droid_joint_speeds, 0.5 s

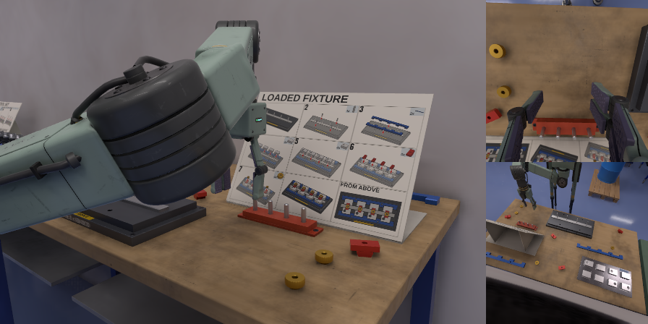R joints 87 106 -71 105 -69 104 -147, 608 -232 975, -1 1 -100, 16 99 1, 70. Torso joints 595. Base. Camera 32 -540 1164, 87 45 -22, 46 -89 -2

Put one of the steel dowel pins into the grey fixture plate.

[-0.52, -0.03, -0.32, -0.96, -0.28, -0.04, -0.22, 0.79, 0.000, 0.000, 0.000, 0.000]
